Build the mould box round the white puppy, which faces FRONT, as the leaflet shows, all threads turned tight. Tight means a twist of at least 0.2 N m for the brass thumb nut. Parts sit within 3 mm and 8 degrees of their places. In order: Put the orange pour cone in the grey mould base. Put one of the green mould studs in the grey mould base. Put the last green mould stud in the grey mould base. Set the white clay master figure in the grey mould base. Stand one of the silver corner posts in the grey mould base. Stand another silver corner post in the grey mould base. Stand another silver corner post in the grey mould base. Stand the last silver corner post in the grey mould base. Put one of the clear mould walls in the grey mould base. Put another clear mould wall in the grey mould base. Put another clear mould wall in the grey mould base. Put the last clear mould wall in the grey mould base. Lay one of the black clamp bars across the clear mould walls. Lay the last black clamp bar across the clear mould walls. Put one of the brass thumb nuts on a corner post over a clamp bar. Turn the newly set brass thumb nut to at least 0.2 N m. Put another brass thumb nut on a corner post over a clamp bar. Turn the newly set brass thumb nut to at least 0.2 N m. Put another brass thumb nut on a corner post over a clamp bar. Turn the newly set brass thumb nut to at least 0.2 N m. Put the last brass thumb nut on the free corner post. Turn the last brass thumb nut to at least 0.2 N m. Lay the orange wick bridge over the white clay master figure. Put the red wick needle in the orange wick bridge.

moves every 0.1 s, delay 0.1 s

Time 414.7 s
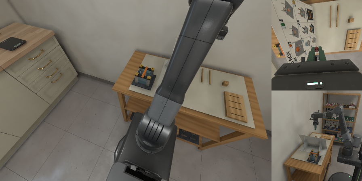C555 R593602395500600500593500464013e539513326

R437492504
R436497504
R436502504
R437507504
R438512504500501500500
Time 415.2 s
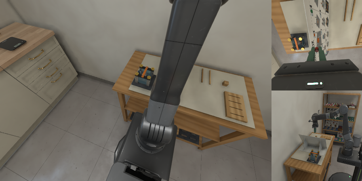C555 R559599397500600500593500464013e525509317

R439518504
R442524504
R448533504
R455542504
R465551503
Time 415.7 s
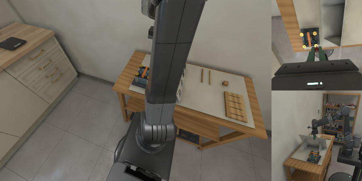C555 R525613400501600500593499463013e515509321

R476555502
R487551501
R495542500
R498529500
R500517499
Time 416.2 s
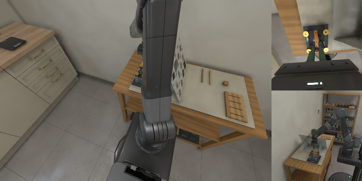C555 R516637400501600500593499463013e511515333

R501507499
R501502499
hold
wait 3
R501499499
R502500499
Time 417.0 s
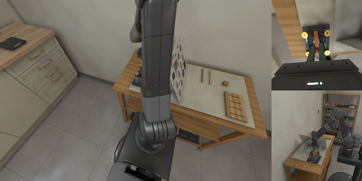C555 R516642400500600500593500463013e510516336

hold
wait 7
R500500499
R500502499
R500503499
R500504499
